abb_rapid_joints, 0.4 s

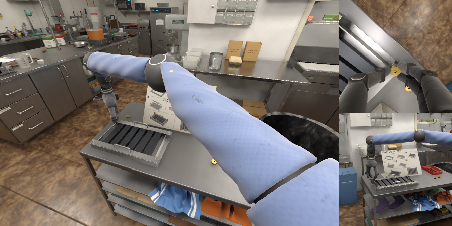R joints 97 -14 -108 38 -83 19 131, 937 215 63, 0 0 -100, 98 19 0, 14, tips 0 -22 176, 15 14 177, -15 14 177. Torso joints 650. Head -9 35. Camera 145 -15 632, 80 -12 -58, -15 -99 0
MoveAbsJ [96.6,-13.8,-107.5,37.8,-83.1,18.6,130.6], vmax, fine, tool0;
g_MoveTo 13.8;
Set_thumb [0.0,-22.4,176.3];
Set_index [15.2,13.6,176.6];
Set_middle [-15.2,14.3,177.3];
Set_torso [649.7];
Set_head [-8.8,35.4];

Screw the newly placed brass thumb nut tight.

MoveAbsJ [96.1,-14.0,-106.1,37.1,-83.5,17.0,160.9], vmax, fine, tool0;
g_MoveTo 0.0;
Set_thumb [0.0,-9.4,171.4];
Set_index [15.2,10.4,175.4];
Set_middle [-15.2,7.0,174.4];
Set_torso [651.4];
